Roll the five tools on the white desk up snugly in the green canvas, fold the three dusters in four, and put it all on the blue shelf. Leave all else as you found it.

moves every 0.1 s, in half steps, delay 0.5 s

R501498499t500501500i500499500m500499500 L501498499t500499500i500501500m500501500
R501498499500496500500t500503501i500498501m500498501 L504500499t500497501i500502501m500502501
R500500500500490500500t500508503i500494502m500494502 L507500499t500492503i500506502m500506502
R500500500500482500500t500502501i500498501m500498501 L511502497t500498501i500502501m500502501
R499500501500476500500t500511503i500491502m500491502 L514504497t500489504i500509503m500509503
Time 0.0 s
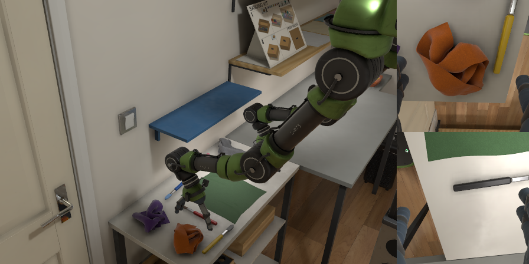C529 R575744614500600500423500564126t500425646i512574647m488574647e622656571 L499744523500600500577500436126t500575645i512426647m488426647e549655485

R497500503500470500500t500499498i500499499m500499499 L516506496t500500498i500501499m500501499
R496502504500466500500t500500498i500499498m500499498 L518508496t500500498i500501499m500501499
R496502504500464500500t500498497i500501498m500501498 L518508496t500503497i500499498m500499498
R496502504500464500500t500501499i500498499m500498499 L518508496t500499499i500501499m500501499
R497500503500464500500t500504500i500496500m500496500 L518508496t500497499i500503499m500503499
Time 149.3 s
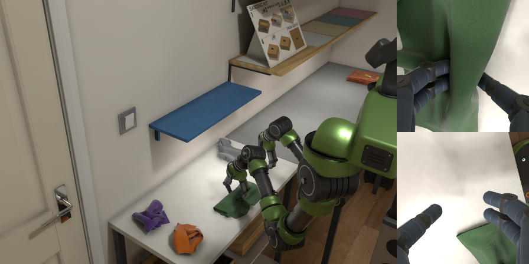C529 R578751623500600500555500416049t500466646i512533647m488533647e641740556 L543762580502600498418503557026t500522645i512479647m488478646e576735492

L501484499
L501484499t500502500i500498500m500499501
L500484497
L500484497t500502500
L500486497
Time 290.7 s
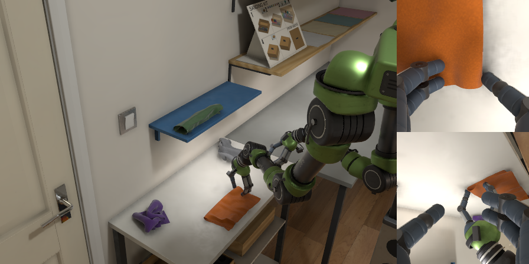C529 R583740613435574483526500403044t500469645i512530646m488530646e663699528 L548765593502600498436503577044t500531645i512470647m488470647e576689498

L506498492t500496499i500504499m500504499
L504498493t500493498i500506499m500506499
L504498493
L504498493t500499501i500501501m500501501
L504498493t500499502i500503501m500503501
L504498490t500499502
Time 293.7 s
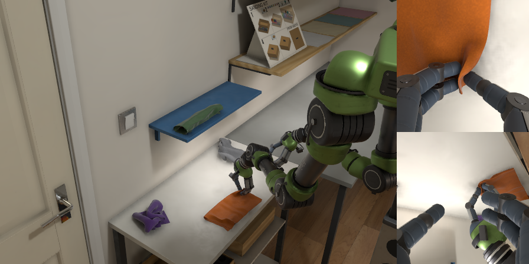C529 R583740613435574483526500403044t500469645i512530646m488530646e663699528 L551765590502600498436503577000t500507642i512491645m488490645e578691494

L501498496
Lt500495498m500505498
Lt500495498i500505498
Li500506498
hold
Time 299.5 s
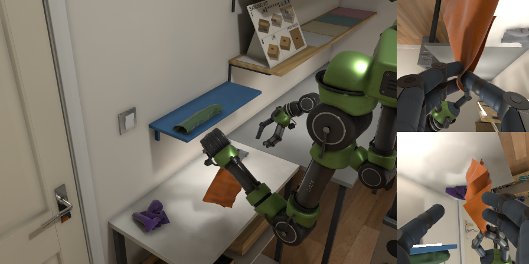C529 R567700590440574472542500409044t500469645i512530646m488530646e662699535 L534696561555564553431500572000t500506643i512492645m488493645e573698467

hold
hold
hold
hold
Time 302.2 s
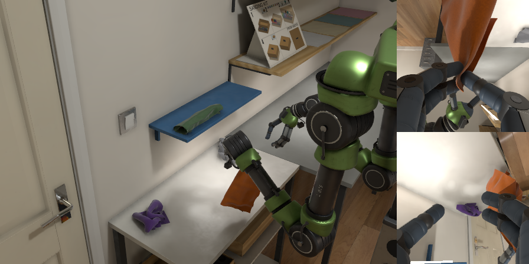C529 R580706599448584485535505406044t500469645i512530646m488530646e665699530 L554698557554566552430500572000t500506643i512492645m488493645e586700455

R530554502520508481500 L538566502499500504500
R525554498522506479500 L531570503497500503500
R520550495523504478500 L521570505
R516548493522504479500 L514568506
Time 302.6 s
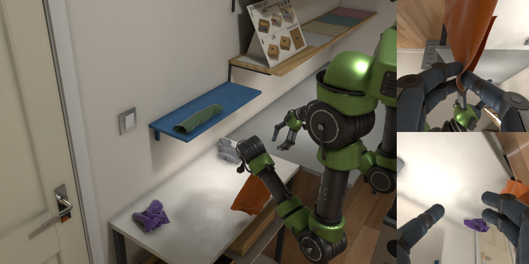C529 R587712602455589496531511405044t500469645i512530646m488530646e669698526 L564704556553568551431500572000t500506643i512492645m488493645e591699448

R511544492519504482500 L506564506499500501500
R509538492514502486500 L503556506
R506526494510502490500 L503540503
R504514496 L501522501
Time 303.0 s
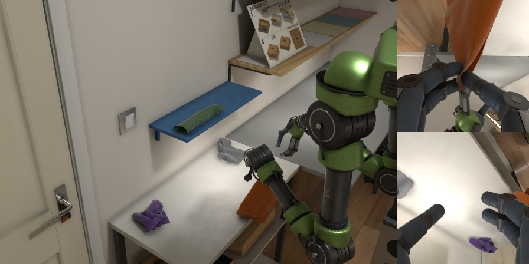C529 R592721603465593508528518406044t500469645i512530646m488530646e675696522 L570714557552569550431500572000t500506643i512492645m488493645e593699443

hold
hold
hold
hold
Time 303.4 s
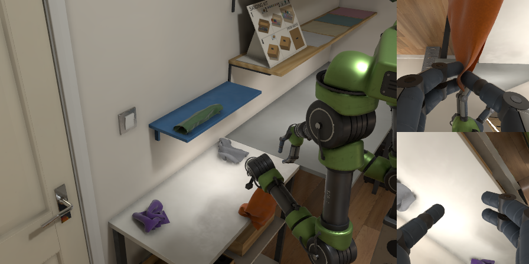C529 R594728603474595517529525407044t500469645i512530646m488530646e679695522 L571724558552570549431500572000t500506643i512492645m488493645e593698442

hold
hold
hold
hold
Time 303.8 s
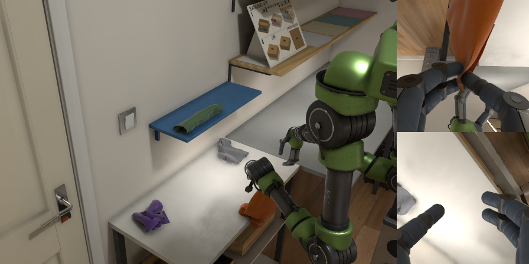C529 R594729602475595519529526408044t500469645i512530646m488530646e680695522 L571726558552570549431500572000t500506643i512492645m488493645e593698442

hold
hold
L501500499
hold
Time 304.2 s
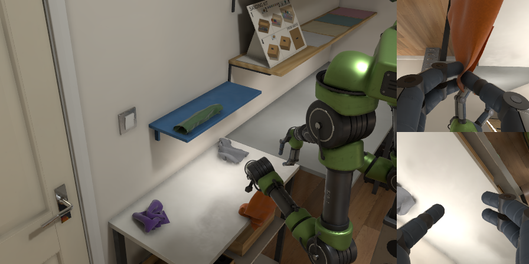C529 R594729602475595519529526408044t500469645i512530646m488530646e680695522 L571726558552570549431500572000t500506643i512492645m488493645e593698442

hold
hold
hold
hold
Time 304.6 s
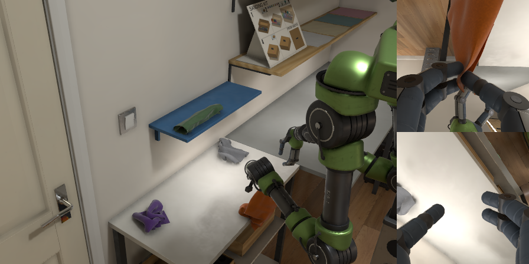C529 R594729602475595519529526408044t500469645i512530646m488530646e680695522 L571726558552570549431500572000t500506643i512492645m488493645e593698442

hold
hold
L503498497
L510492490
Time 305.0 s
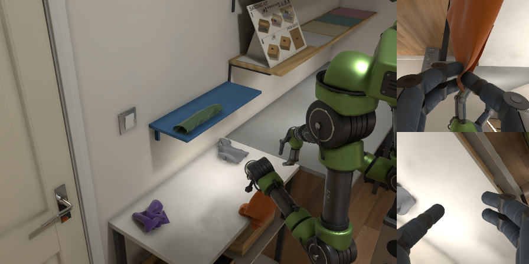C529 R594729602475595519529526408044t500469645i512530646m488530646e680695522 L571726558552570549431500572000t500506643i512492645m488493645e593698441

L520488483
L530484476
L537486472499500501500
L541490471499498504500
L546496472494494506500
L541502477494494506500
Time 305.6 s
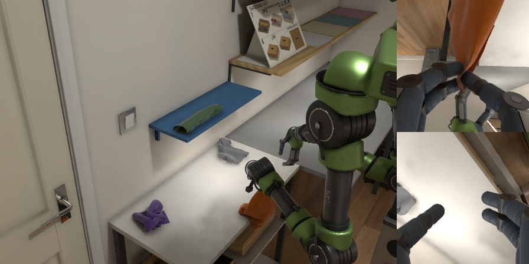C529 R594729602475595519529526408044t500469645i512530646m488530646e680695522 L572726557552570549431500572000t500506643i512492645m488493645e593698440

L537504481494494506500
L526506486
hold
hold
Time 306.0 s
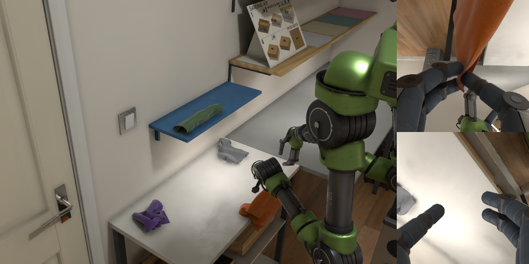C529 R594729602475595519529526408044t500469645i512530646m488530646e680695522 L578724553550571549430500572000t500506643i512492645m488493645e594697434

hold
hold
hold
hold
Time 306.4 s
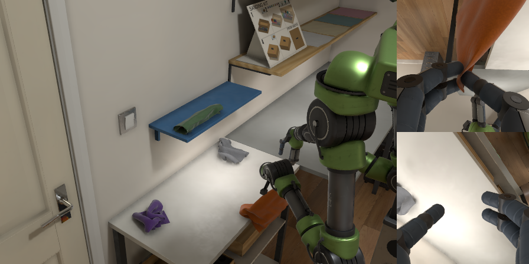C529 R594729602475595519529526408044t500469645i512530646m488530646e680695522 L582725551547574548428500570000t500506643i512492645m488493645e593696430

hold
L501500501
hold
hold
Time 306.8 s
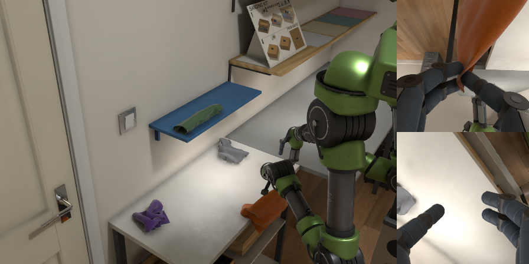C529 R594729602475595519529526408044t500469645i512530646m488530646e680695522 L583725551547574548428500570000t500506643i512492645m488493645e593696430

hold
hold
hold
hold
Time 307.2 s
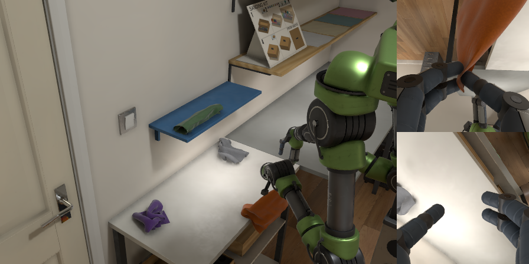C529 R594729602475595519529526408044t500469645i512530646m488530646e680695522 L583725551547574548428500570000t500506643i512492645m488493645e593696430

R503498503497500503500 L493484504
R503496509494502506500 L484468510
R504494513491502511500 L477452517500498500500
R505494514488504514500 L473444521
R507494516487504515500 L469440522500496500500
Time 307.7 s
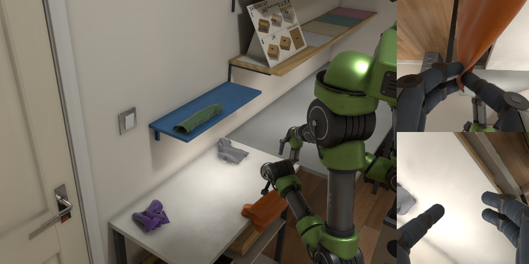C529 R594729602475595519529526408044t500469645i512530646m488530646e680695522 L583725551547574548428500570000t500506643i512492645m488493645e593696430

R507492516487504515500 L467436524
R507492516487504515500 L464434526500496500500
R507492516488504517500 L463436531
R507492516488504517500 L460440533499496501500
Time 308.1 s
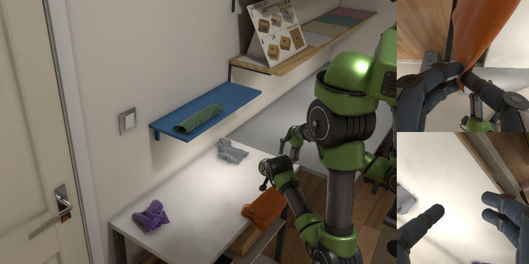C529 R595729604471595515527523406044t500469645i512530646m488530646e678695521 L580719553547574549428500569000t500506643i512492645m488493645e593697434

R505494514490504515500 L456444537499494501500
R504494513491504514500 L453450540499494501500
R504496513493504513500 L450454543497494503500
R504498510493502513500 L448458544497494503500
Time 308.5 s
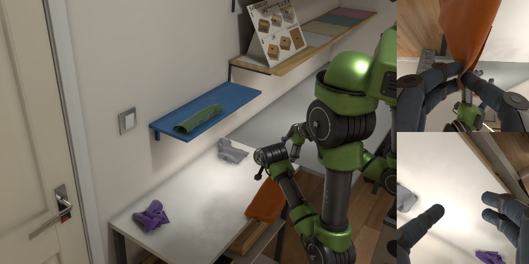C529 R596728606464593509523518404044t500469645i512530646m488530646e674696520 L574710557546574549427500568000t500506643i512492645m488493645e591699442

R506500509493502513500 L447462549497492503500
R504500507493502513500 L445468550497492503500
R504500507491504511500 L445472550499492504500
R503500506493504513500 L444478551499494504500
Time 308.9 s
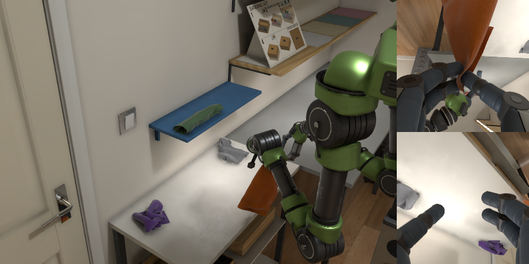C529 R596727608457590505519515403044t500469645i512530646m488530646e672696519 L567702564544575550425500566000t500506643i512492645m488493645e586700454

R503500506493504513500 L444482551497494503500
R501498504494504514500 L443488553497494503500
R500498503494504514500 L444492551497494503500
R499498501494504514500 L447498551497494503500
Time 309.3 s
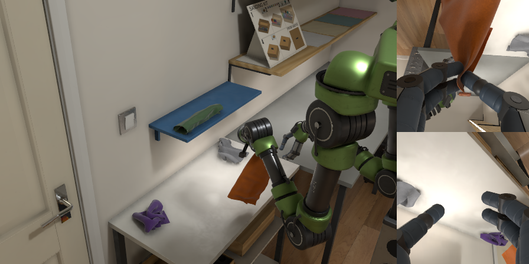C529 R596727610451587502517512402044t500469645i512530646m488530646e670696518 L558697571541576550422500563000t500506643i512492645m488493645e581699466

R500500500494504514500 L450500549497494503500
R500500500496502513500 L454500545500494503500
R500500500496502510500 L458500538500494503500
L471500525
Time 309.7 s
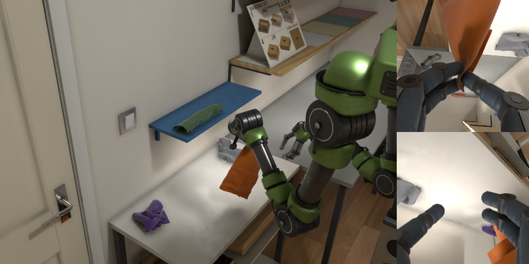C529 R596727611445583500514509401044t500469645i512530646m488530646e668696518 L549695580539577550420500561000t500506643i512492645m488493645e575697476

R500498500499500504500
hold
hold
hold
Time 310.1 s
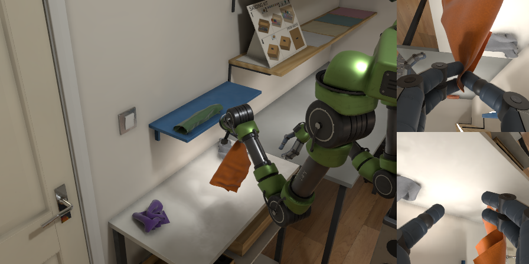C529 R596727611439580498512507401044t500469645i512530646m488530646e667696517 L542695587536578551419500558000t500506643i512492645m488493645e571695483

hold
hold
R500500497
hold
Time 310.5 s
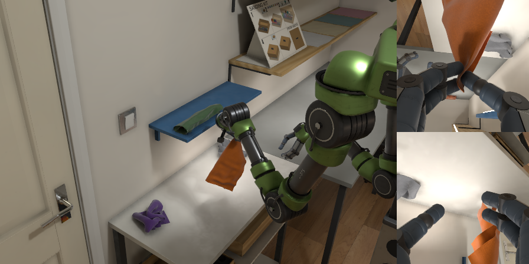C529 R596727612438578498512507401044t500469645i512530646m488530646e667696517 L539695589535579551418500557000t500506643i512492645m488493645e570694485

hold
hold
hold
hold
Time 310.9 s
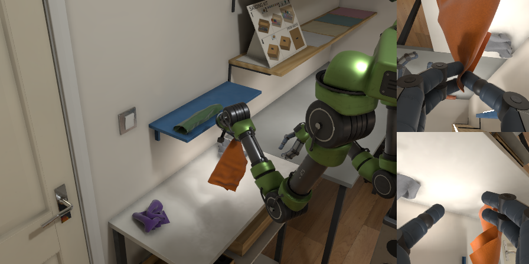C529 R596727612438578498512507401044t500469645i512530646m488530646e667696517 L539695589535579551418499557000t500506643i512492645m488493645e570694485

hold
hold
hold
hold
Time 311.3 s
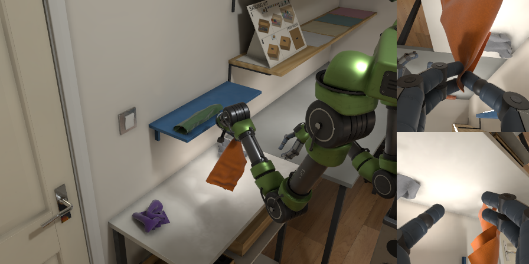C529 R596727611438578498512507401044t500469645i512530646m488530646e667696517 L539695589535579551418499557000t500506643i512492645m488493645e570694485

hold
hold
hold
hold
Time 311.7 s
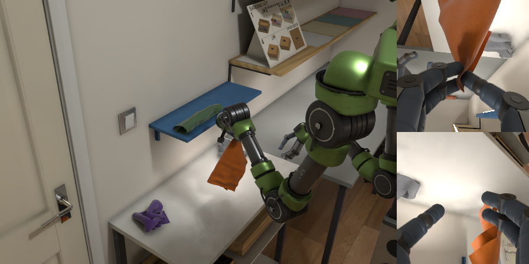C529 R596727612438578498512507401044t500469645i512530646m488530646e667696517 L539695589535579551418499557000t500506643i512492645m488493645e570694485

hold
hold
hold
hold
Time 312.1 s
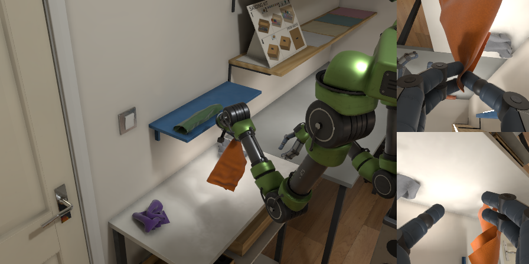C529 R596727611438578498512507401044t500469645i512530646m488530646e667696517 L539695589535579551418499557000t500506643i512492645m488493645e570694485

hold
hold
hold
hold
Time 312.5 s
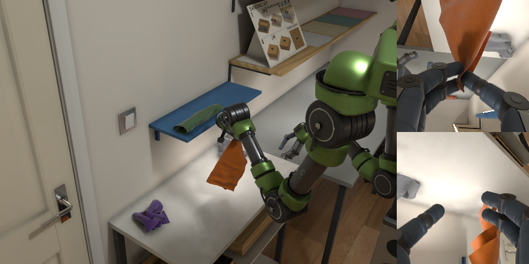C529 R596727612438578498512507401044t500469645i512530646m488530646e667696517 L539695589535579551418499557000t500506643i512492645m488493645e570694485

hold
hold
hold
L505500511500502500500
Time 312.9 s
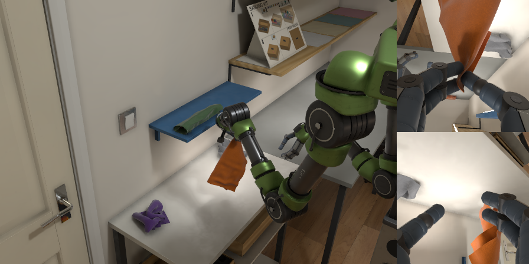C529 R596727612438578498512507401044t500469645i512530646m488530646e667696517 L539695589535579551418499557000t500506643i512492645m488493645e570694485

L512502527501504501500
L518504541503506503500
L523506550506506506500
L525506557507506507500
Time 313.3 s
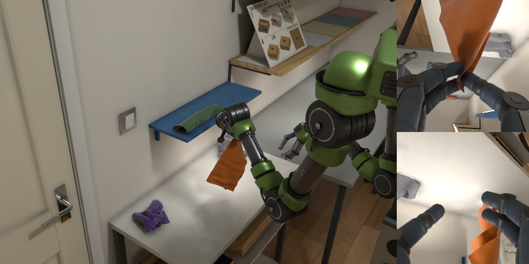C529 R596727612438578498512507401044t500469645i512530646m488530646e667696517 L539695589535579551418499557000t500506643i512492645m488493645e570694485

L529508561507506507500
L527508563507506507500
L527508566507506507500
L529510564506506506500
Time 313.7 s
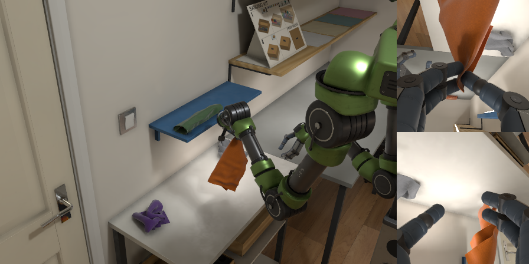C529 R596727611438578498512507401044t500469645i512530646m488530646e667696517 L541696595535578551420498559000t500506643i512492645m488493645e570693487

L530510563506508506500m500505498
L532512561506510506500
L533516560506512506500
L534516556504514504500
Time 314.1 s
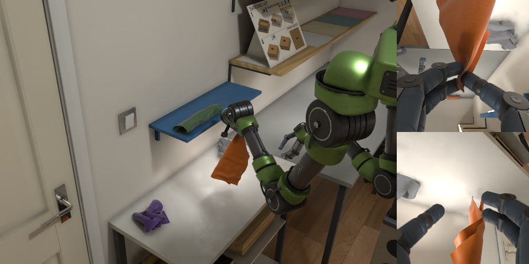C529 R596727612438578498512507401044t500469645i512530646m488530646e667696517 L545697605534578552422493562000t500506643i512492645m488493645e570691492

L535518550504514504500
L530516543504512501500
L526514536504510501500
L518508524
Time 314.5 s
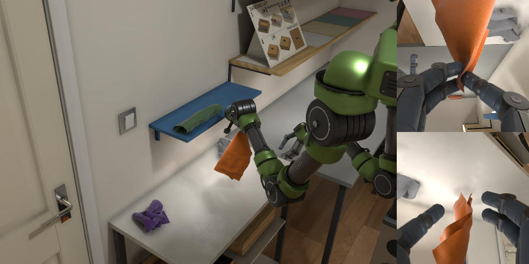C529 R596727612438578498512507401044t500469645i512530646m488530646e667696517 L550699615535578552425489566000t500506643i512492645m488493645e571689498

hold
hold
hold
hold
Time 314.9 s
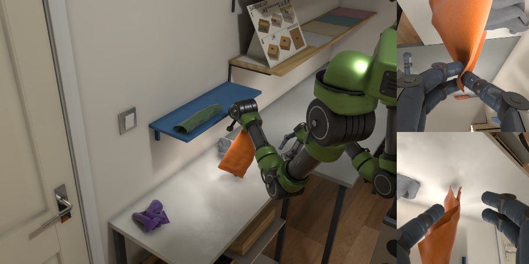C529 R596727612438578498512507401044t500469645i512530646m488530646e667696517 L555703623537577551430487570000t500506643i512492645m488493645e571686502

hold
hold
L501498496
hold
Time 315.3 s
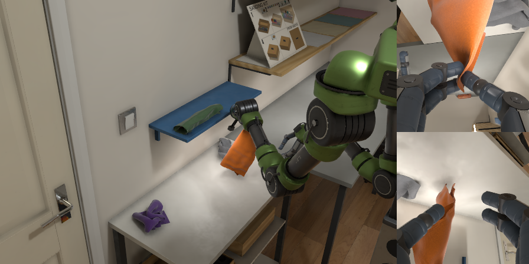C529 R596727612438578498512507401044t500469645i512530646m488530646e667696517 L556703624538577551431486571000t500506643i512492645m488493645e571686503

hold
hold
hold
hold
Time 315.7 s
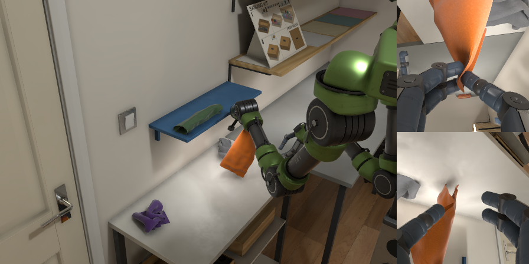C529 R596727612438578498512507401044t500469645i512530646m488530646e667696517 L556703624538577551431486571000t500506643i512492645m488493645e571686503

hold
hold
hold
hold
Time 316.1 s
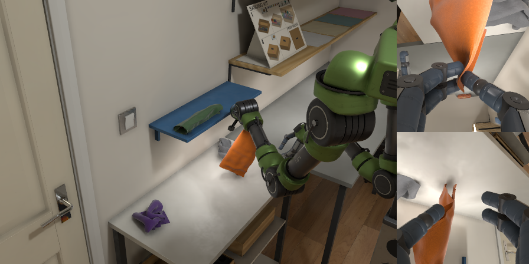C529 R596727612438578498512507401044t500469645i512530646m488530646e667696517 L556703624537577551431486571000t500506643i512492645m488493645e571686503

hold
hold
hold
hold
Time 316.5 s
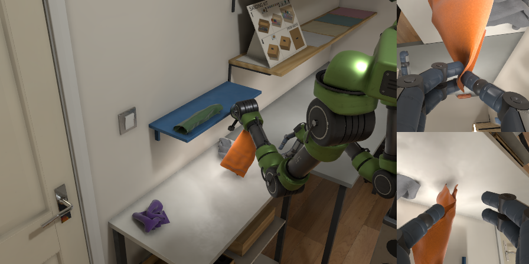C529 R596727612438578498512507401044t500469645i512530646m488530646e667696517 L556703624537577551431486571000t500506643i512492645m488493645e571686503

hold
hold
hold
hold
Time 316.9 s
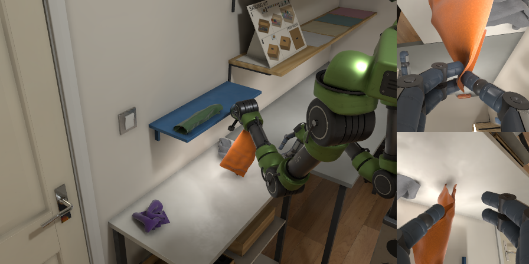C529 R596727612438578498512507401044t500469645i512530646m488530646e667696517 L556703624537577551431486571000t500506643i512492645m488493645e571686503

hold
hold
hold
hold
hold
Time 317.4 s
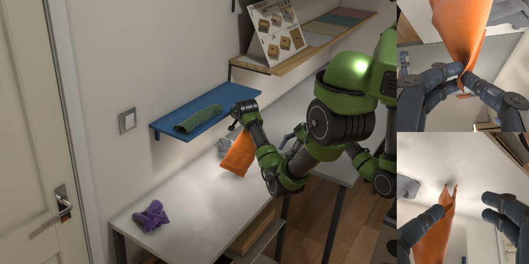C529 R596727612438578498512507401044t500469645i512530646m488530646e667696517 L556703624537577551431486571000t500506643i512492645m488493645e571686503

hold
hold
L497504483499502501500
L496510467
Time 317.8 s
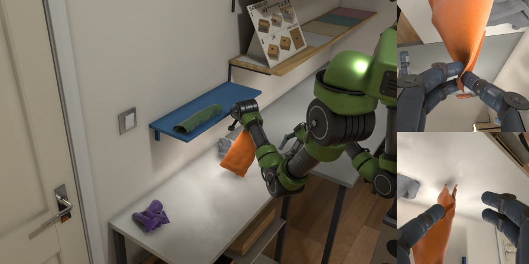C529 R596727612438578498512507401044t500469645i512530646m488530646e667696517 L556703624537577551431486571000t500506643i512492645m488493645e571686503

L494518453496504501500
L494522442496504501500
L493524438496506501500
L493528432496506501500
L491530431496506501500
L491534431496506501500
L490536432496504501500
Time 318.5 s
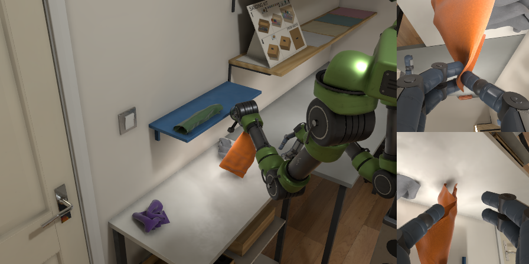C529 R596727612438578498512507401044t500469645i512530646m488530646e667696517 L556705620538578550432486572000t500506643i512492645m488493645e572688499

L490540435496502501500
L488540436496502501500
L488542436494500503500
L490544438494500503500
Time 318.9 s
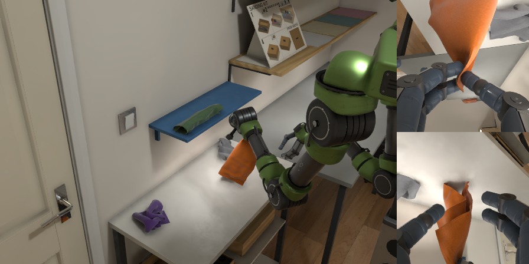C529 R596727612438578498512507401044t500469645i512530646m488530646e667696517 L554710610538580547434488574000t500506643i512492645m488493645e573692491

L490544438494500503500
L490544438
L490544438496500504500
L488546436494500503500
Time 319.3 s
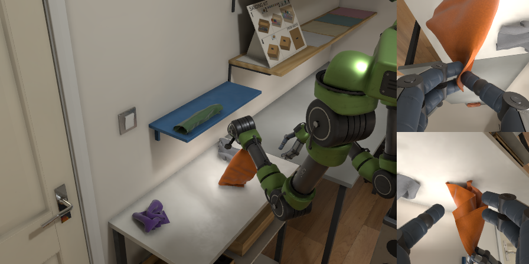C529 R596727612438578498512507401044t500469645i512530646m488530646e667696517 L553716600538581545436489576000t500506643i512492645m488493645e574695483

L487544438494500503500
L488544439494500503500
L488546439496498504500
L490546440496496504500
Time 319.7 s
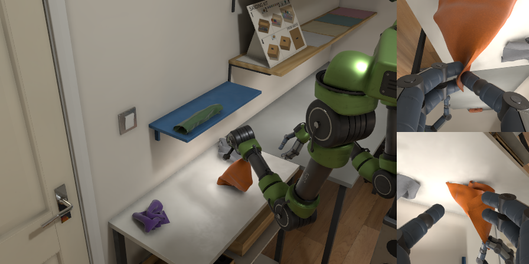C529 R596727612438578498512507401044t500469645i512530646m488530646e667696517 L551723590537582542436490576000t500506643i512492645m488493645e577697475

L490548440496494504500
L490548440496492504500
L490548440496492504500
L488548442496494504500
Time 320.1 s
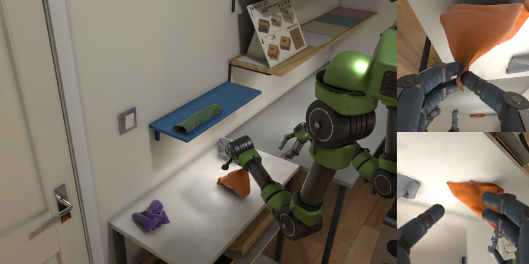C529 R596727611438578498512507401044t500469645i512530646m488530646e667696517 L549730581536584540436491576000t500506643i512492645m488493645e579699468

L490548440496494504500
L488548442496494504500
L488550442496492504500
L487550443496490504500
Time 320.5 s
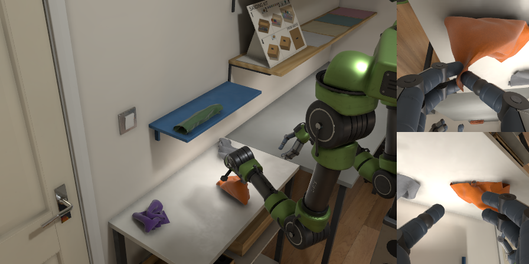C529 R596727611438578498512507401044t500469645i512530646m488530646e667696517 L547738572533586539433491574000t500506643i512492645m488493645e583700461

L487550443496488504500
L488548445494486506500
L488546447494486506500
L489540455496488504500
